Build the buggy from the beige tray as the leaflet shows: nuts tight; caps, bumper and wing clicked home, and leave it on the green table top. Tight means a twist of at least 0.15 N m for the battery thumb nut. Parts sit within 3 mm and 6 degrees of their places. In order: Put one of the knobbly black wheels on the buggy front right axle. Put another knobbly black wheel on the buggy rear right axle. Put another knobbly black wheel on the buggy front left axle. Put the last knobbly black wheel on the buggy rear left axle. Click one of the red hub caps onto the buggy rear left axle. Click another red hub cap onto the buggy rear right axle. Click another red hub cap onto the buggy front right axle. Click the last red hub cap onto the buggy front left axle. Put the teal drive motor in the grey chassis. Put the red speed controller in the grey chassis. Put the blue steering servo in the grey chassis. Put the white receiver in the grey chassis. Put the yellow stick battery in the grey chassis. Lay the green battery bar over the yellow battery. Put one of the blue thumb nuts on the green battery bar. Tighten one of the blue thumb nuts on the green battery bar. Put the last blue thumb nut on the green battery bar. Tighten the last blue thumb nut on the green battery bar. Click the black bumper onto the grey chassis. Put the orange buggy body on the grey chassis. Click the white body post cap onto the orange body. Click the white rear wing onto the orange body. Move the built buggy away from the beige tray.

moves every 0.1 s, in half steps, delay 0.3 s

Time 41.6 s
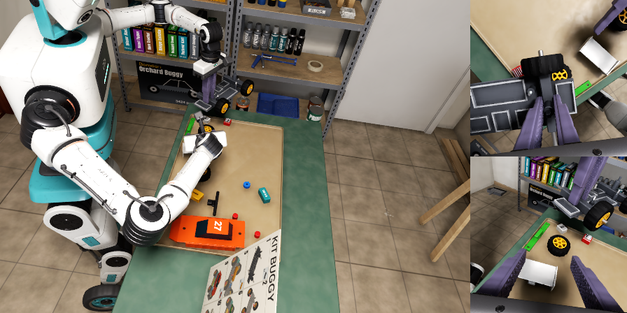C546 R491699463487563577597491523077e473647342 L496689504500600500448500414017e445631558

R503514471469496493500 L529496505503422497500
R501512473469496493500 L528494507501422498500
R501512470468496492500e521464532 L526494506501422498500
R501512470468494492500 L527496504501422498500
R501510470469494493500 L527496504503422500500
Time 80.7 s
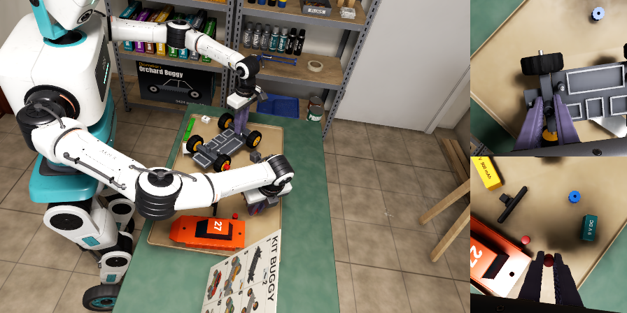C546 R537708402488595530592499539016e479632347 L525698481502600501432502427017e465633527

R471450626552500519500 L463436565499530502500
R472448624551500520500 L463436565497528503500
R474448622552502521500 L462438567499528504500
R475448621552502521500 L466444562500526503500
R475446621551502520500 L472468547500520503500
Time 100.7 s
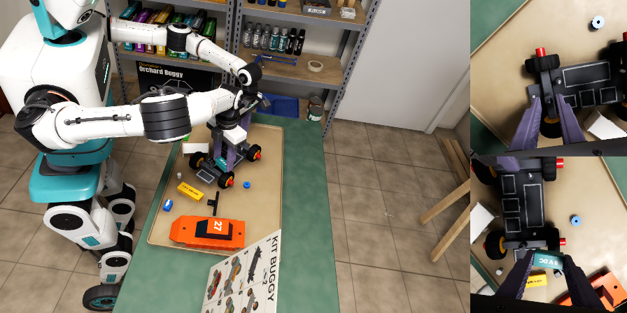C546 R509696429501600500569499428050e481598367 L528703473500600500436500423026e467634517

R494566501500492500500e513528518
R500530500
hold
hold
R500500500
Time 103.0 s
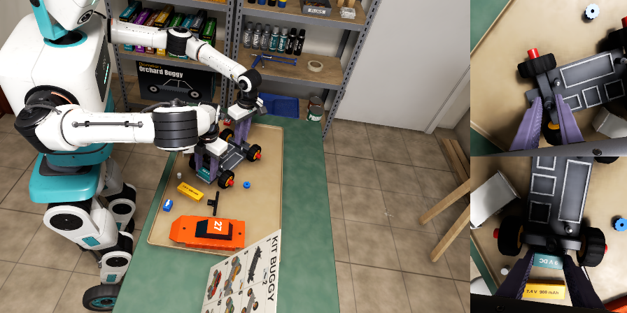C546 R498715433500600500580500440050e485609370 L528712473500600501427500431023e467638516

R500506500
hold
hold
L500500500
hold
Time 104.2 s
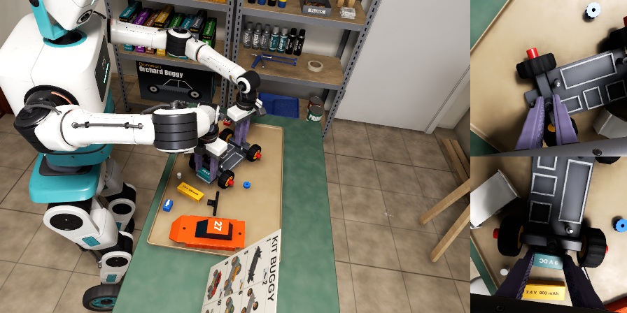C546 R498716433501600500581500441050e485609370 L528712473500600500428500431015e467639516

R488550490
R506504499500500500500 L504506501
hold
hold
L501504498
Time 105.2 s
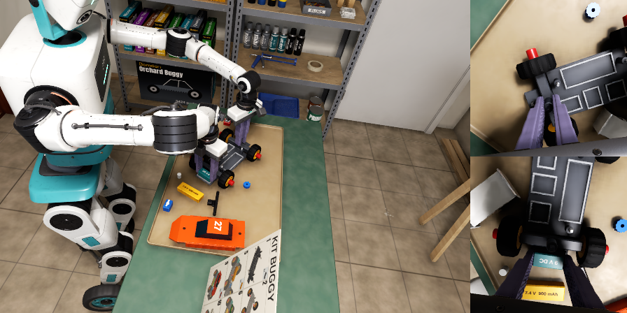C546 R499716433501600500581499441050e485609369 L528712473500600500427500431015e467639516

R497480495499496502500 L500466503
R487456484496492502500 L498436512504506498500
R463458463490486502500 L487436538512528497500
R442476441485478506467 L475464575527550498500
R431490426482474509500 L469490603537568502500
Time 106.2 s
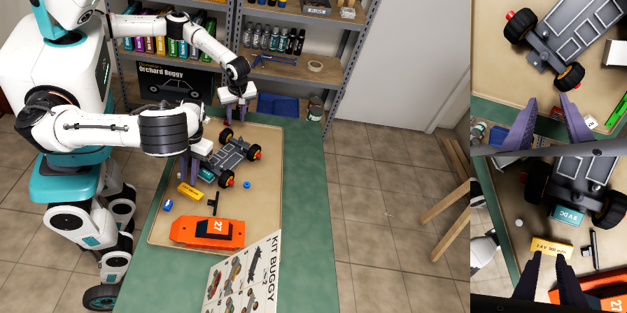C546 R483708416497599487592498460025e480602360 L521701494507596526403513477040e464629530

R482516481495494503500e503524493 L496534515514518508500
R495506493499498502500e501508498 L500510503
hold
hold
L500524497
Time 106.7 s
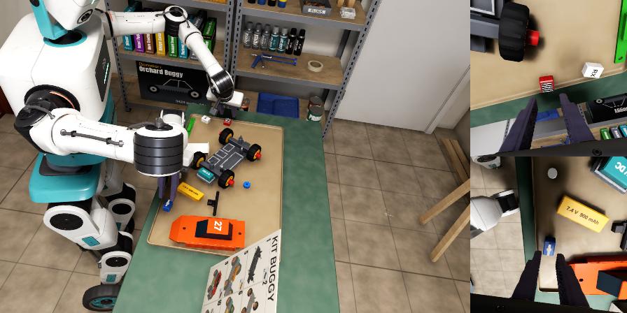C546 R470711402494597475597500476025e479608353 L516710512514586549404500527040e461630536

L500546497500498500500
L500548500
L500538500498498499460
L500520500498500499500
L500506500
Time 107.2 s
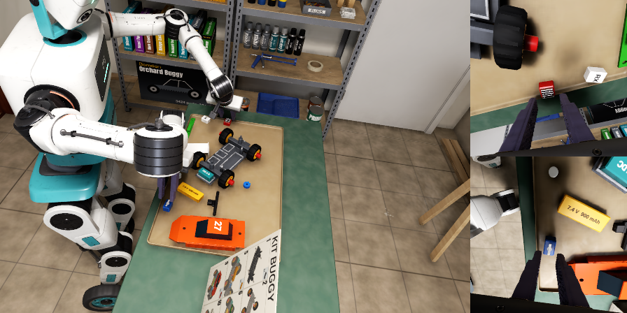C546 R470711402493597475597500476025e480608353 L516715512513586549403500526040e462633534

hold
hold
hold
L498496499500498500500
L498468493494490498500
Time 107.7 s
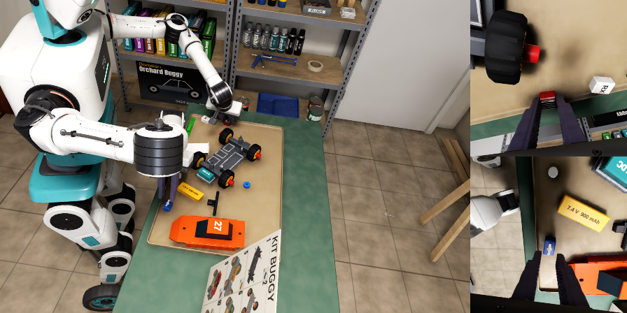C546 R470711402493597475597500476025e480608353 L516720512513586548403500526027e462635534

L497440485488478493500
L494432469477452487500
L489438453468428482500
L489446443465414482500
L487456436466410485500
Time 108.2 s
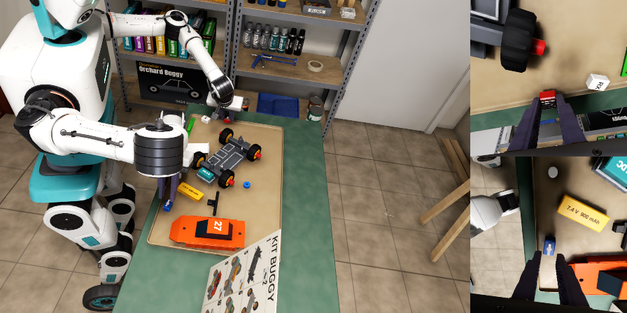C546 R470711402493597475597500476025e480608353 L515714510512588545402504518027e461632535

L485474426468408492500
L484488421471406497500
L484498418475404503500
L484502415475404508500
L483500412479404514500
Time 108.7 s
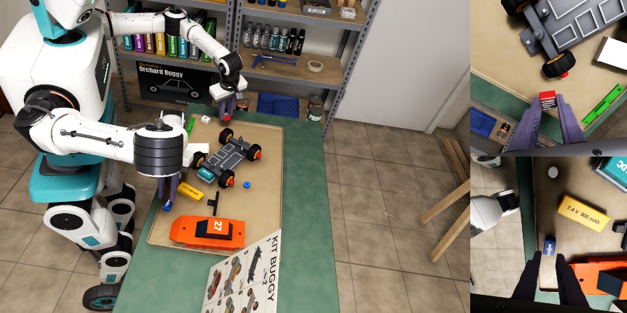C546 R470711402493597475597500476025e480608353 L512700494499598520421511440027e462631535

L483500412482404519500
L485506413484404526500
L484512418486406530500
L485520426490408535500
L489530437493414538500
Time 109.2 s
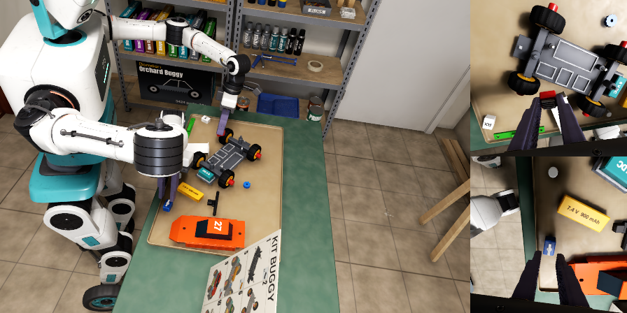C546 R470711402493597475597500476025e480608353 L508700470484598490501490401027e464637528

L493544461496434533500
L497552482498458524500
L499534494498478512500
L500512500
L499500502500500500500
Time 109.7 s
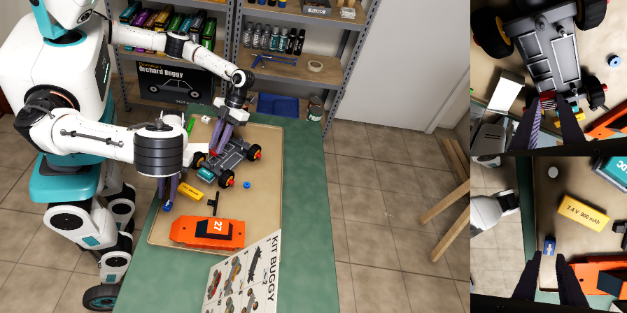C546 R470711402493597475597500476025e480608353 L505707452472589463575496434027e464646522

hold
hold
L502506501
L502514501500498500500
L502520501
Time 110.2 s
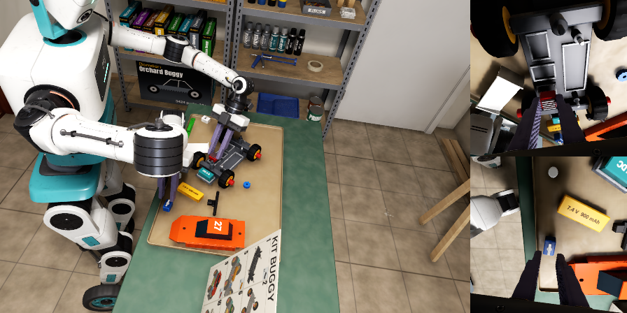C546 R470711402493597475597500476025e480608353 L504711451471587460581500441027e463649522

L502520501
L502514501
hold
hold
R502522501
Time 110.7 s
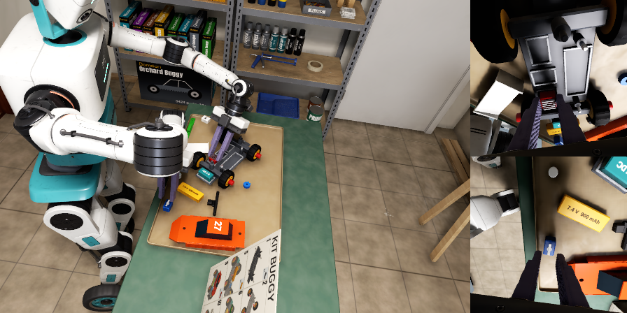C546 R470711402493597475597500476025e480608353 L504715452471586459581500442027e462651521

R500544503
R500546500e511540509
R500536500e506546499
R502520501e502530494
hold
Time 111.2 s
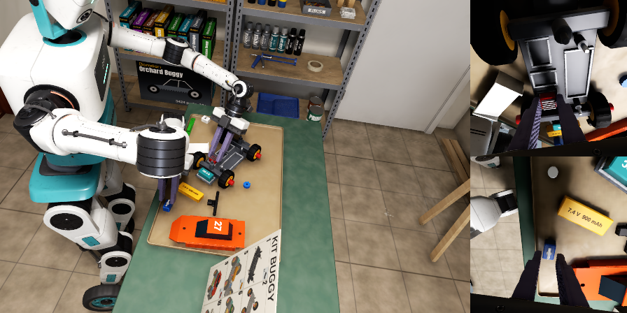C546 R470717402493597475597500475025e482613355 L504715452470586459581500442027e463651521

hold
hold
R498500499500500500474 L500504500500500500510
L500504500500500500508
R501500498
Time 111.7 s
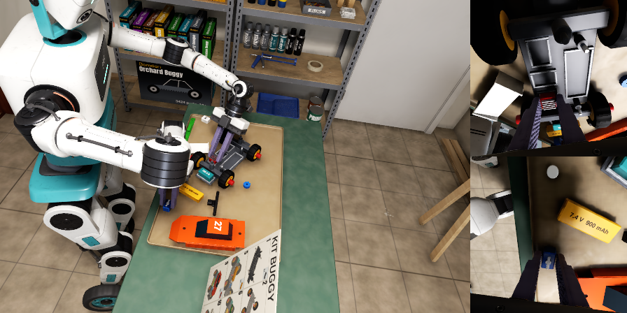C546 R470720402493597475597500475025e482617354 L504715452471586459581500442027e463651521

hold
hold
hold
R500496503500496500500 L500494500501500498504
R508466512503482503500 L501468506505500497500
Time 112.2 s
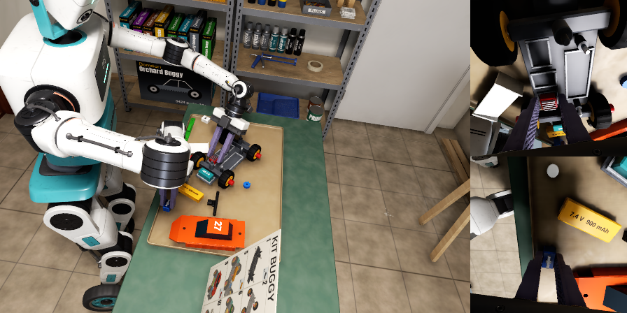C546 R470720402493597475597500475020e482617354 L504716452470586459581500442035e463651521

R517434524508464506500 L499442520511500493500
R527420540514440508500 L491450552520498485500
R539418554517418511500 L484474587529498480500
R545424565517408508500 L479494612535498479500
R550436569516404505500e500476516 L478504623536496478500
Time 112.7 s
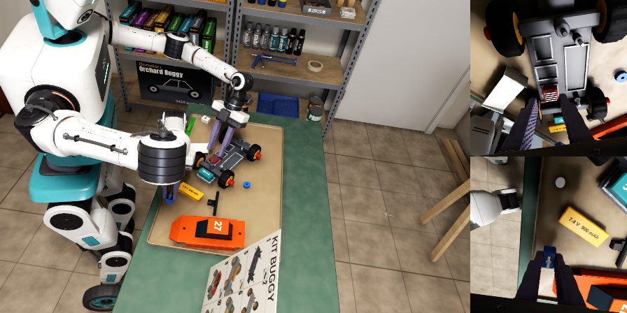C546 R473711406495598478600504496020e481613353 L504707455475590465581500442039e463647524

R557460579516402503500e511490532 L476508629536496478500
R562484589514402501500e519506543 L476506629536498478500
R567498592512402497500e522516549 L477506628536498478500
R569500594513402493500e521520550 L478506623534498476500
R567500595512404489500e518518551 L481516597528498481500
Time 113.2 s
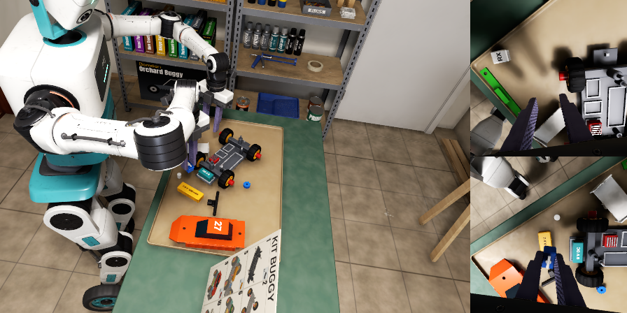C546 R486694425502600493565504575020e480606356 L498707487497600496584501445039e454639546

R569504594510404488500 L487524567520498488500
R569512594508402483500 L494520533
R565524588508404481500 L498508509503500500500
R560540582505410478500
R553554571505418478500 L500500500
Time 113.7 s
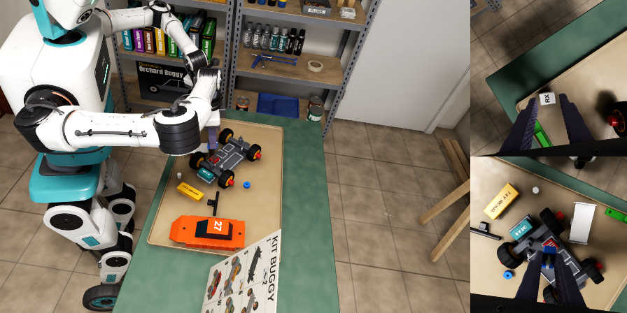C546 R505695451508599508479494598020e486611372 L493711513514597521585500447039e442636560

R535564549504444483500
R520566523502472488500
R507544508501488496500
hold
hold
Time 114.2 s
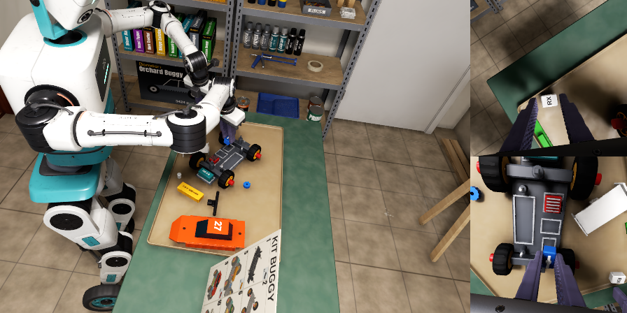C546 R517708470514597520421499561020e488623385 L493711514514597522585500447039e442636561

hold
R501508498
R500514497500500497500
R498520499
R498520499
R500514500
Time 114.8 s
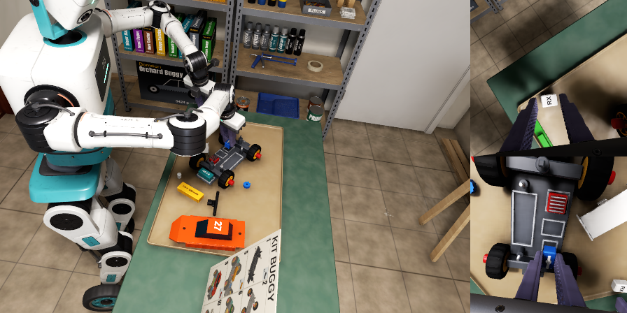C546 R518712470515597521419499559020e488627386 L493711514514597522585500447039e442636561

hold
R498504499 L500500500
hold
L500504500
L500522500
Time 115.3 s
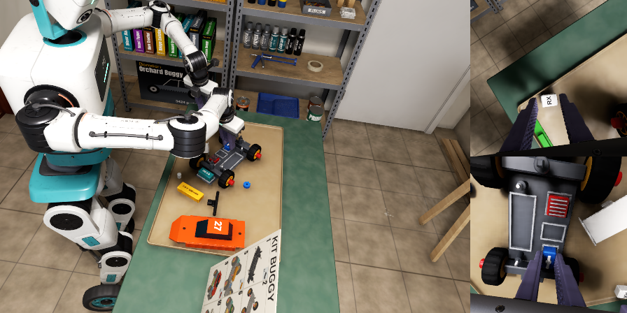C546 R518715470516596521419500559020e488628386 L493711514514597522585500447039e442636561

L502542501500498500500
L502546501
R498504499499502502510 L501538498500500500461
R498504499499502502508 L500522500
R500504500500500500500
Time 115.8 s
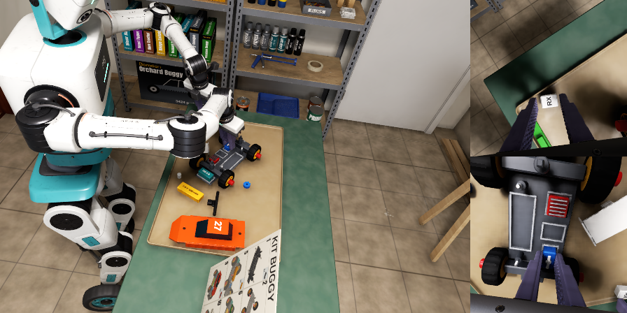C546 R518715470516596521419501559020e488628386 L493717514513597522585500448039e442640560

hold
hold
hold
R500494500
R498466499502504501500e501474496 Le501500498
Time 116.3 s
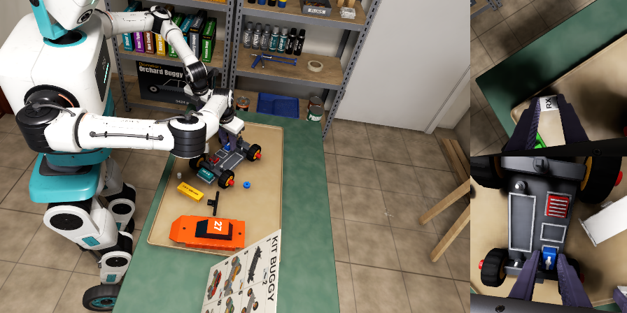C546 R518716470516597521419500559029e488629386 L493721514513597522585500448031e442641560

R497438495502512504500
R490440484502536510500
R484458475506562515500
R481476467508582519500
R479486462509592520500
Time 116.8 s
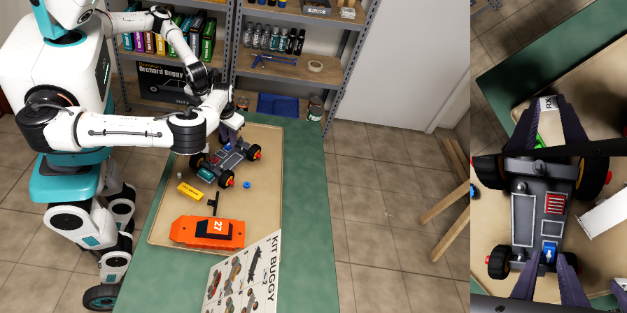C546 R517708470516597521422499562028e488624385 L493721514513597522585500448031e442641560

R477490461509594520500
R477492461509596520500
R476496460508596522500e496488473
R476498460507596521500e494486472
R476500460506598518500e494492472
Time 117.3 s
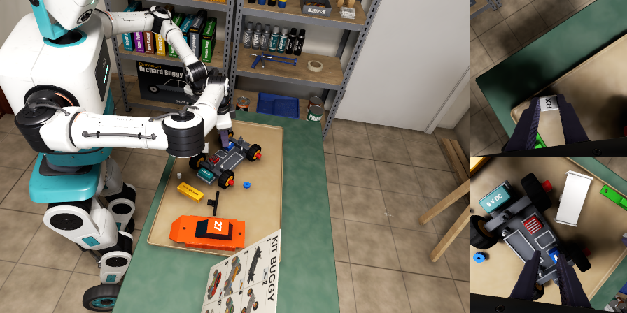C546 R512701460514598517487484598028e488619377 L493721514513597522585500448031e442641560

R476502460505598517500e493490471 L501498498
R477500461505596517500 L501484496
R477500461506596515515 L502468494
R476500460504598514500 L502462494
R474502459503598515500 L503460490e509478495
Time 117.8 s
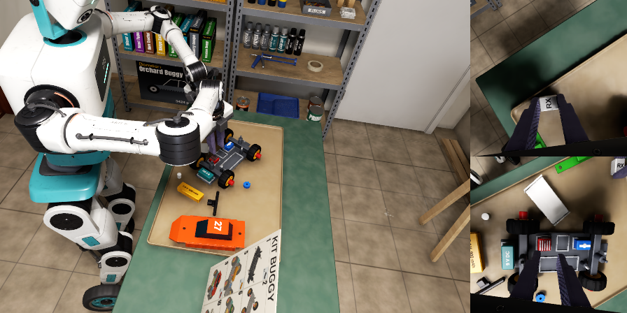C546 R506701449510599513573484567028e486616369 L493721514513597522585500448031e442641560

R476500460502598514500 L511444468500502500500e524468483
R476500460501598511500 L518430445
R476500460501598511500e488490473 L525438425500504500500
R477502461501598511500e488490473 L530458411500504500500
R477508461500598510500e490498477 L533480401500504500500
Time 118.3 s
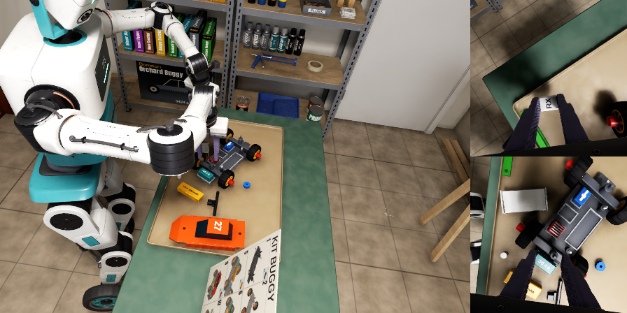C546 R498701437506599508596496471043e483614359 L495708508514597522585500447031e448634556

R479512462498598509500e490500477 L534496397
R479516465499598507500e491502480 L534504394501504498500
R479520465498598506500e492504481 L534508397
R479522465498598506500e493506484 L534520404498504499500
R479526468498594506500 L528536417498504499500
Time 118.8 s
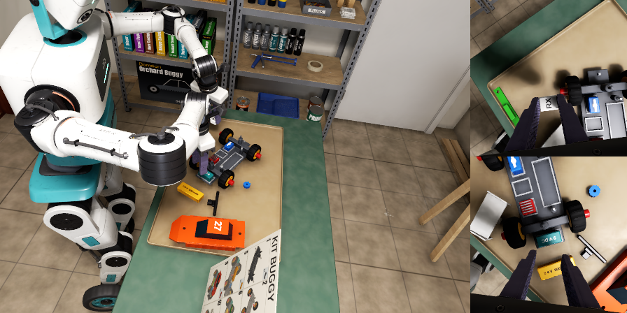C546 R492703426503600504534503406043e480613352 L504700482514597522583501444031e463632532

R484532475497574503500 L520552447498504499500
R488534480497552503500 L510556475
R495522491499528502500 L505536494
R498508499 L500512500
hold
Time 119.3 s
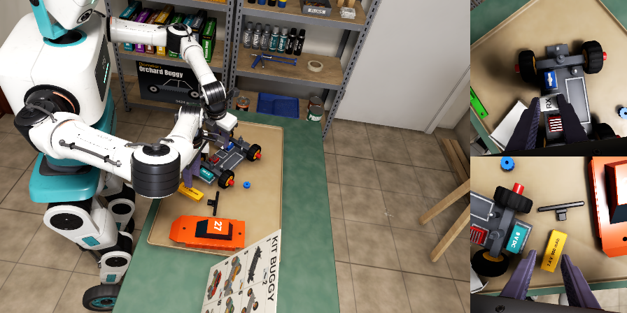C546 R488709418501600501459501409043e479616348 L511707462514596522581501442031e467636514

hold
L502508501
L500516503498500499500
L499520502
L500520500
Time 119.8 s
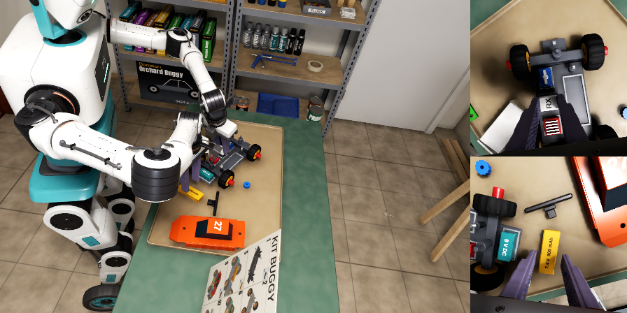C546 R487712417500600500448500415043e479618347 L511712461515597521581500442031e467638513

L501514498
hold
hold
R501522498
R501544498
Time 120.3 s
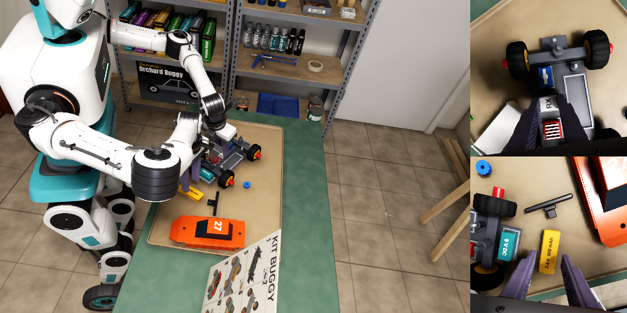C546 R487712417500600500448500414043e479617347 L511716461515597521581500442031e467640513

R501548498
R500538500500500500460 L500504500500500500510
R500520500500500500460 L500504500500500500508
R500506500500500500460
R500500500500500500467
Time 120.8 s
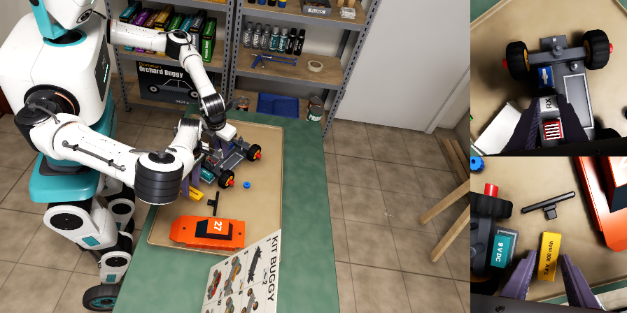C546 R487720417500600500448500414043e480623349 L511716461515597521581500442031e467640513

R500494500500498500500e500488503 L500494500500502500505
R500460500500490500500 L499468502500508503500
R502420501500478500500 L494444508499516504500
R507398508500460500500 L476450527497532510500
R515400517500444500500 L456472552497546516500
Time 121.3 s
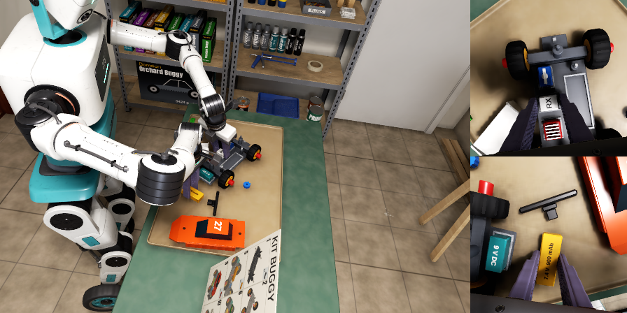C546 R487721417500600500449500414030e480622349 L511716461515597521581500441039e467640513

R540428543499434502500 L442492569496556517500
R569462568499432502500 L435502578495560519500
R583482585500432500500e537496591 L431508583493560518500
R588490589500432497500 L429510582492560517500
R589494590503432497500 L429508582493560515500
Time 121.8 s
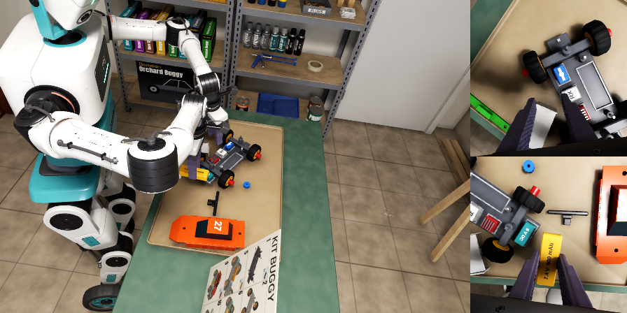C546 R493698424499600500495500400030e481612355 L500706473511599513550506414044e461635536

R586502587501432498500 L435510578493558512500
R570528569501432498500 L450520560492544509500
R548558546503436497500 L466528539495528506500
R527578521503450497500 L483518517499514504500
R510582503500466497500 L495506503
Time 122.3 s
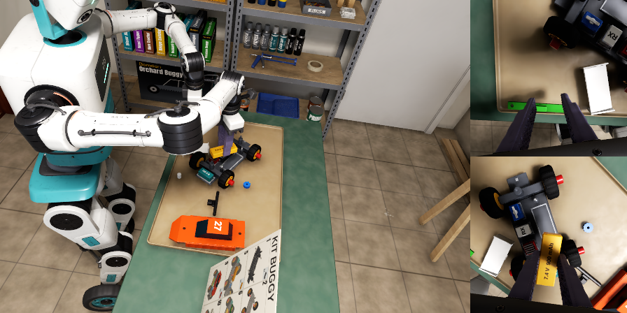C546 R514696446498600499551500414030e487615378 L483708493503600503501503400044e446635557

R503554497500482497500
R500518497501494498500 L500500500500500500500
hold
hold
R500508503
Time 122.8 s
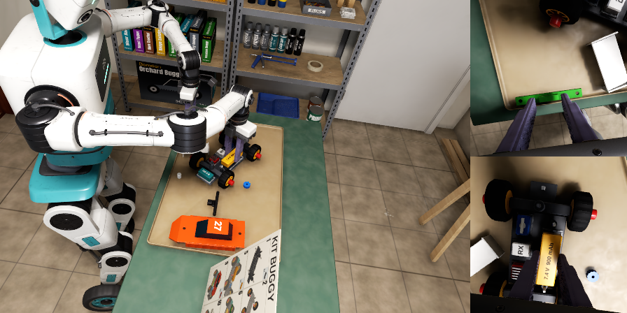C546 R521713452500600500581500441030e488626387 L479712498500600500487500401044e440636562

R500514503
R500520500
R500520500
R500512500
hold
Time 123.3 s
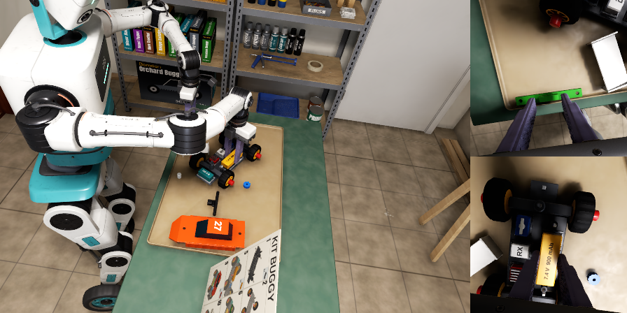C546 R521714452500600500581500441030e488627388 L478712498500600500487500401044e440636562

hold
L502524501
L502548501500502500500
L500550500
L500538500
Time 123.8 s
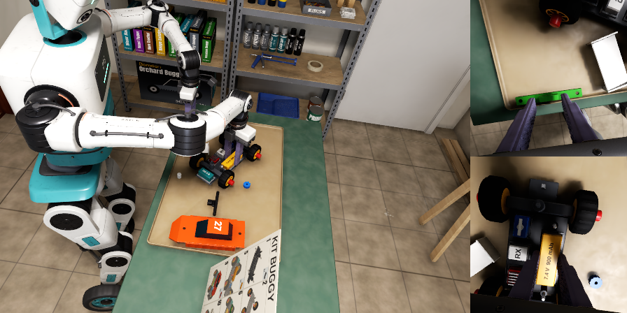C546 R521717452500600500581500441030e488629388 L479713498501600500487500401044e440637562

L500522500
hold
hold
R500504500500500500510 L500500500500500500460
R500504500500500500507 L500500500500500500460
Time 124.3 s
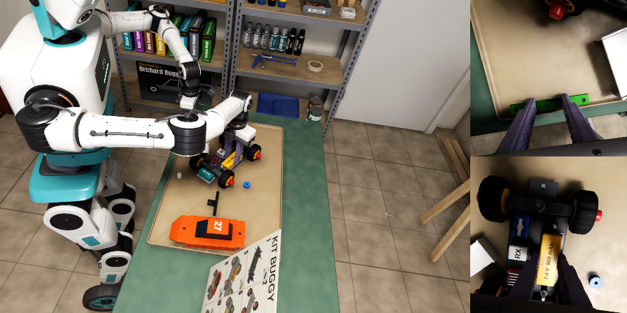C546 R521717452500600500581500441030e488629388 L478723498500600500486500401044e440641561

L502500501500500500460
hold
L500500500500500500460
L500500500
R501494498 L501494498
